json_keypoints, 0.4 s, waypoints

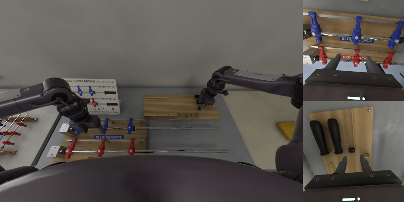R 522 -361 76, 0 0 -100, -100 0 0, 40. L 298 302 170, -15 -1 -99, 0 -100 1, 80. Base. Head 0 56. Camera 127 0 713, 56 0 -83, 0 -100 0
{"right": {"points": [522.9, -361.5, 196.3, 552.5, -361.4, 76.2, 492.2, -361.4, 76.5]}, "left": {"points": [315.8, 302.9, 288.4, 298.4, 252.1, 169.9, 298.3, 352.2, 169.3]}, "base": [0.0, 0.0, 0.000], "head": [0.000, 0.977]}

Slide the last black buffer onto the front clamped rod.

{"right": {"points": [528.6, -375.0, 176.9, 558.7, -375.3, 56.9, 498.4, -375.3, 56.9]}, "left": {"points": [316.0, 303.1, 288.4, 298.5, 252.3, 170.0, 298.4, 352.4, 169.4]}, "base": [0.0, 0.1, 0.000], "head": [0.001, 0.975]}
